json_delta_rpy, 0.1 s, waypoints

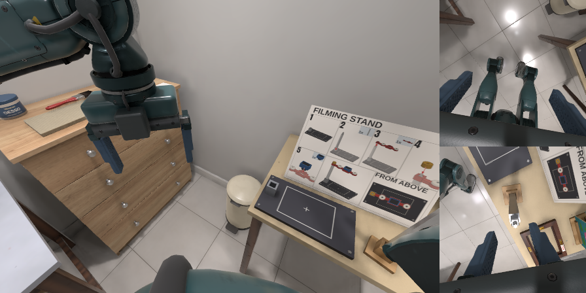R 189 -506 1085, -3 -3 -100, 54 -84 1, 46. L 349 45 1126, 0 0 -100, 0 -100 0, 110. Base. Camera 112 -19 1337, 75 -17 -64, -22 -97 0

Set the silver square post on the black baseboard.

{"right": {"position": {"x": -7.6, "y": -6.5, "z": -6.0}, "rotation": {"roll": -0.5, "pitch": 0.1, "yaw": -4.3}}, "left": {"position": {"x": 0.2, "y": -0.1, "z": 0.2}}, "base": {"forward": -0.4, "left": 0.2, "turn_left": 0.0}}
